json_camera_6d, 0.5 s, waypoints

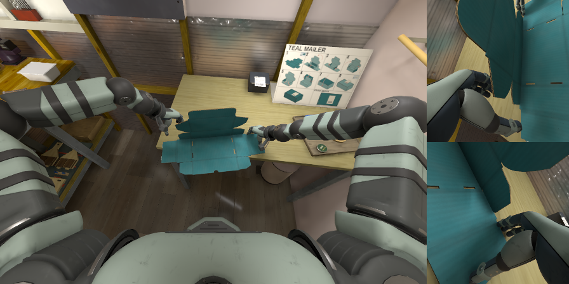R 207 -11 777, -2 52 85, -46 -76 46, 81, tips 12 -10 103, 18 87 105, 4 88 105, -10 86 102. L -165 -56 643, -10 63 77, -61 57 -55, 63, tips 12 -2 104, 18 -76 105, 3 -78 105, -10 -78 102. Base. Head 0 58. Camera 1524, 0 -53 -85
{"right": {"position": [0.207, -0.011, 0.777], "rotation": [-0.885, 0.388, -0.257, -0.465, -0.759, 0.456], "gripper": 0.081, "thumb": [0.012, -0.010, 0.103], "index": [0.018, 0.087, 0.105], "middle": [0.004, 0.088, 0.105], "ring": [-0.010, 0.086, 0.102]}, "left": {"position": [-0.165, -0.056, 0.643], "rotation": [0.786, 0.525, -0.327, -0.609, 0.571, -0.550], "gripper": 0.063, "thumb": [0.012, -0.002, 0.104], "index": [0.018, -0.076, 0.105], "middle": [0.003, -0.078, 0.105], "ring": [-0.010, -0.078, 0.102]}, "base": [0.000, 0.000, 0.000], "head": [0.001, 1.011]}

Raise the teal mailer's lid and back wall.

{"right": {"position": [0.209, -0.004, 0.785], "rotation": [-0.887, 0.385, -0.257, -0.462, -0.761, 0.455], "gripper": 0.069, "thumb": [0.017, 0.003, 0.107], "index": [0.017, 0.085, 0.105], "middle": [0.004, 0.085, 0.105], "ring": [-0.010, 0.086, 0.102]}, "left": {"position": [-0.166, -0.007, 0.645], "rotation": [0.743, 0.563, -0.362, -0.654, 0.493, -0.574], "gripper": 0.063, "thumb": [0.012, -0.001, 0.104], "index": [0.018, -0.076, 0.106], "middle": [0.003, -0.078, 0.105], "ring": [-0.011, -0.078, 0.102]}, "base": [0.000, 0.000, 0.000], "head": [0.001, 1.011]}
